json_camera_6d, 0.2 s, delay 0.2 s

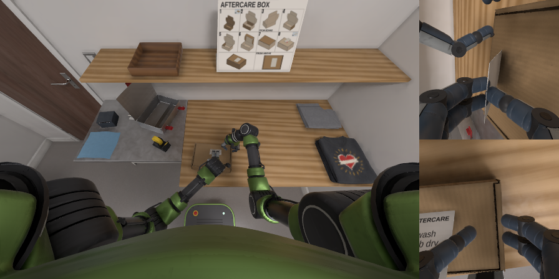R 133 62 921, 0 50 87, 100 8 -4, 29, tips 0 -24 146, 12 22 147, -12 22 147. L 36 95 873, 6 -42 91, -4 91 42, 0, tips 0 4 141, 12 -8 144, -12 -7 144. Base. Head 0 60. Camera 966, 0 -50 -87
{"right": {"position": [0.133, 0.062, 0.921], "rotation": [0.090, -0.864, 0.495, 0.996, 0.079, -0.044], "gripper": 0.029, "thumb": [0.000, -0.024, 0.146], "index": [0.012, 0.022, 0.147], "middle": [-0.012, 0.022, 0.147]}, "left": {"position": [0.036, 0.095, 0.873], "rotation": [0.997, 0.063, -0.040, -0.041, 0.905, 0.423], "gripper": 0.000, "thumb": [0.000, 0.004, 0.141], "index": [0.012, -0.008, 0.144], "middle": [-0.012, -0.007, 0.144]}, "base": [0.000, 0.000, 0.000], "head": [0.001, 1.048]}

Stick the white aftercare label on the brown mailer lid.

{"right": {"position": [0.133, 0.063, 0.921], "rotation": [0.090, -0.864, 0.495, 0.996, 0.078, -0.045], "gripper": 0.029, "thumb": [0.000, -0.024, 0.146], "index": [0.012, 0.023, 0.147], "middle": [-0.012, 0.023, 0.147]}, "left": {"position": [0.036, 0.095, 0.874], "rotation": [0.997, 0.063, -0.040, -0.040, 0.905, 0.423], "gripper": 0.001, "thumb": [0.000, -0.010, 0.134], "index": [0.012, 0.005, 0.138], "middle": [-0.012, 0.005, 0.138]}, "base": [0.000, 0.000, 0.000], "head": [-0.001, 1.048]}
